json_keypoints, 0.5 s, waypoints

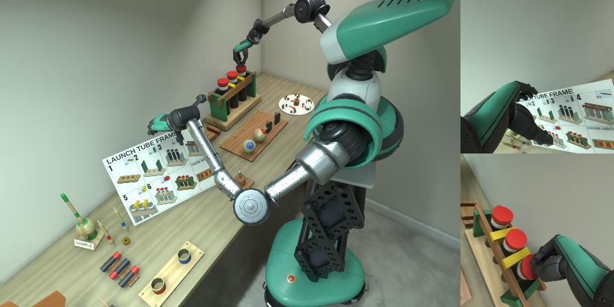R 566 -514 259, 1 0 -100, 97 24 1, 0, tips 15 41 124, 22 51 126, 4 50 125, -13 51 122, -27 53 109. L 581 197 353, 19 -15 -97, -96 19 -21, 93, tips 15 7 124, 21 -100 125, 4 -101 125, -12 -101 122, -28 -101 104. Base. Camera 34 875 1057, 30 -65 -70, -93 -36 -6
{"right": {"points": [565.1, -514.1, 379.1, 556.5, -516.7, 259.0, 575.9, -511.9, 259.2], "thumb": [14.6, 41.2, 123.9], "index": [21.7, 51.1, 125.6], "middle": [3.8, 49.7, 124.5], "ring": [-12.5, 50.8, 121.9], "little": [-27.3, 53.2, 109.5]}, "left": {"points": [558.3, 215.6, 469.0, 526.8, 208.2, 340.5, 634.7, 186.3, 364.7], "thumb": [14.8, 7.1, 124.3], "index": [21.2, -100.3, 125.2], "middle": [3.8, -100.9, 125.4], "ring": [-12.4, -101.3, 121.6], "little": [-27.6, -100.6, 104.3]}, "base": [0.0, 0.0, 0.000]}

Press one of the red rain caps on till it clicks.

{"right": {"points": [560.3, -518.7, 350.6, 550.2, -521.4, 230.6, 569.6, -516.6, 230.5], "thumb": [24.8, 93.0, 82.9], "index": [17.7, 19.1, 105.9], "middle": [5.7, 33.5, 115.2], "ring": [-12.5, 51.5, 121.8], "little": [-27.3, 53.1, 109.5]}, "left": {"points": [556.0, 219.7, 468.1, 524.7, 212.0, 339.5, 632.4, 190.1, 363.9], "thumb": [14.8, 7.0, 124.3], "index": [21.2, -101.1, 125.1], "middle": [3.9, -101.4, 125.4], "ring": [-12.4, -101.5, 121.6], "little": [-27.5, -100.8, 104.5]}, "base": [-0.1, 0.2, 0.000]}
